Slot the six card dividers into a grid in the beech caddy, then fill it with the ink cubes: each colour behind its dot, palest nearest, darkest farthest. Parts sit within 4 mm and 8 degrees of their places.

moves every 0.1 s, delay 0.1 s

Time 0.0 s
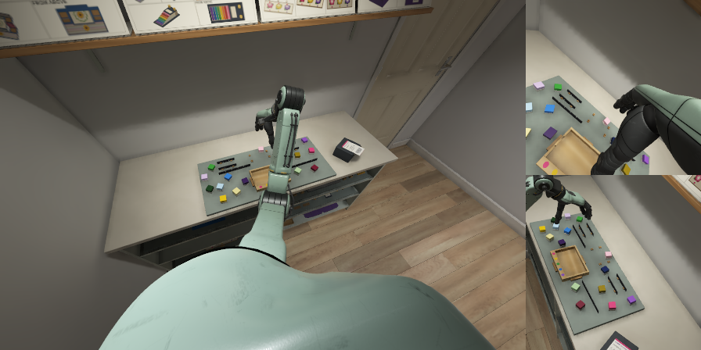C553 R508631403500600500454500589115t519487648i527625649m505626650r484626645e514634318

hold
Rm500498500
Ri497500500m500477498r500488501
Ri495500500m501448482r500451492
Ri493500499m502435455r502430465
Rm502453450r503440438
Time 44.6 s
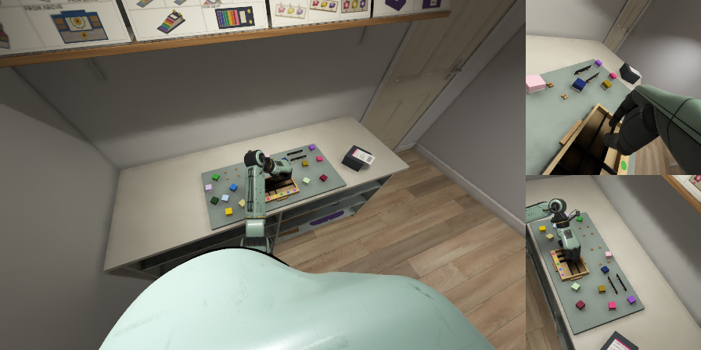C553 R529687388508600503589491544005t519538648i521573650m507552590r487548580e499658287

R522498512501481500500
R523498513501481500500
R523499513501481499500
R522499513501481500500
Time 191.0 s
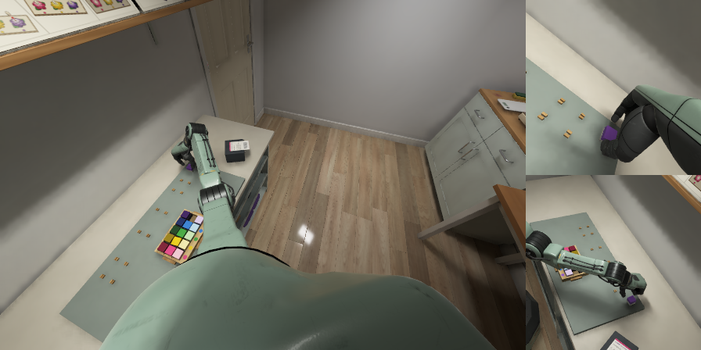C553 R404678404500600499405501532026t520525648i520587650m508552589r487548579e467625320

R498510506
R499505502
hold
hold
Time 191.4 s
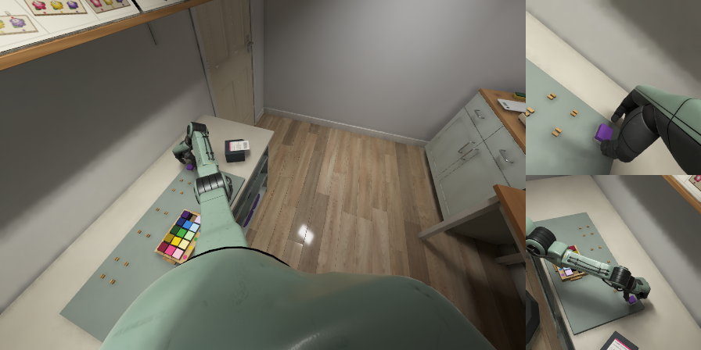C553 R404682408500600500405500532026t520525648i520587650m508552589r487549579e466619323

R500505499501499500500
R500509499501498500500
R500510499
R500508500t500501501i500497500
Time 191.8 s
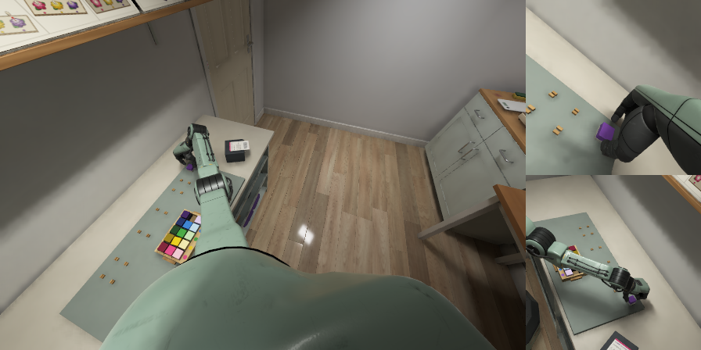C553 R404684407500600501405500530026t520525648i520587650m508552589r487549579e466619323

R501508499t500504501i500494500
R500506500t500505500i500494500
R500503500t500506500i501493500
Rt500506500i501493500
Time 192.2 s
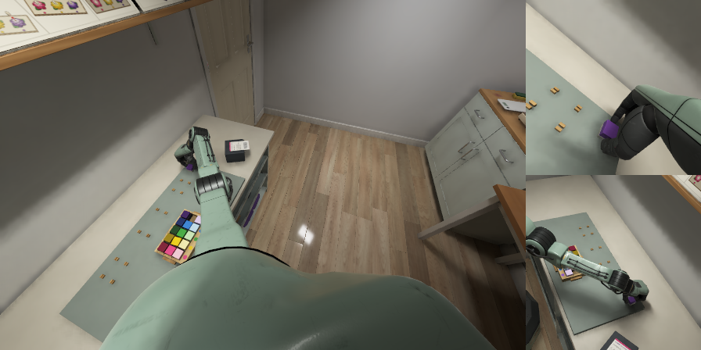C553 R404687407500600501405500530021t520528649i520583650m508552589r487549579e466619323

Ri501493500
Rt500502499i500496499
R500497500t500507498i501492498m500500498r500500499
R500493500t501512496i502488496m500499496r500500496
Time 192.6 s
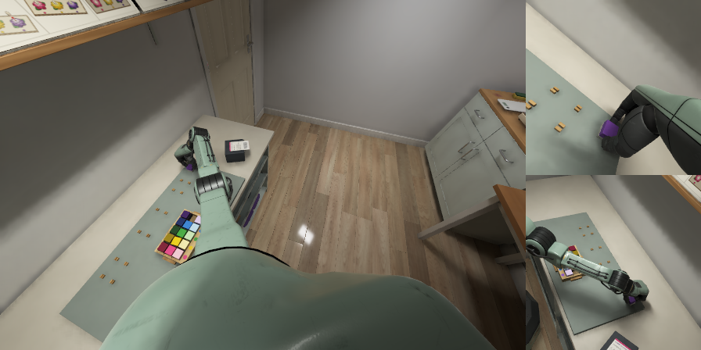C553 R404687407500600501405500530016t520531649i521578651m508552589r487549579e466619323

R500486500t501514496i502488496
R500480499t501514497i502486496m500500496r500500496
R502476495m500500496r500500497
R503476489m500500496r500500497
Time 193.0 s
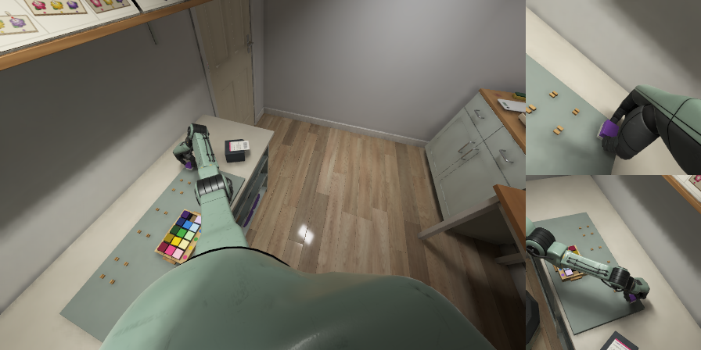C553 R404682407500600501405500530014t520532648i521577650m508551585r487549575e466620322

R505485481m500500496r500501497
R507494474
R509499469499501500500m500500496r500501497
R510500465
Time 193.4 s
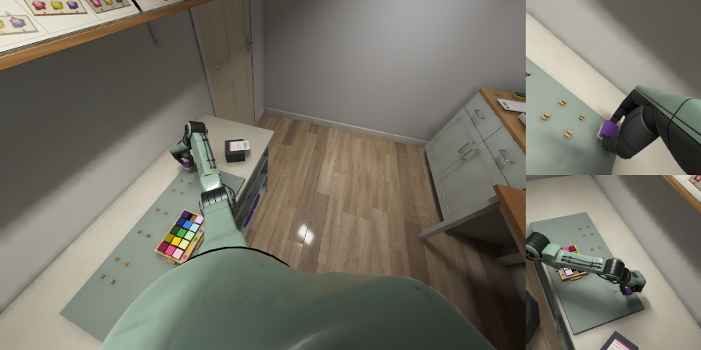C553 R406674399500600502405499530014t520532649i521577650m508552580r487549571e469631315

R511501462499501500500m500501497r500501497
R512501458
R514501453499501500500
R514502450m500502499r500501499
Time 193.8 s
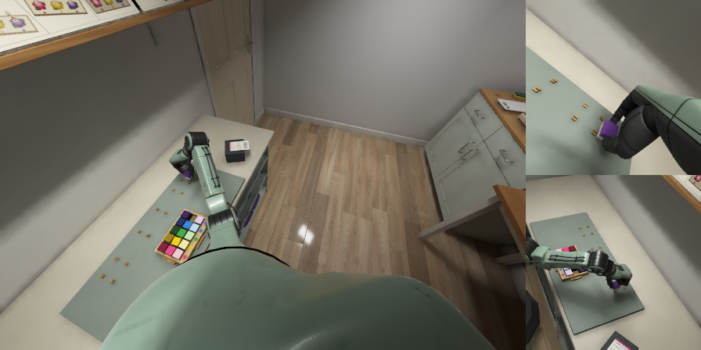C553 R411674383500600502405499532014t520532649i521577650m508553577r487550568e473645302

R514502450499501499500
R514502450498502499500
R514502450
R514501450499501500500
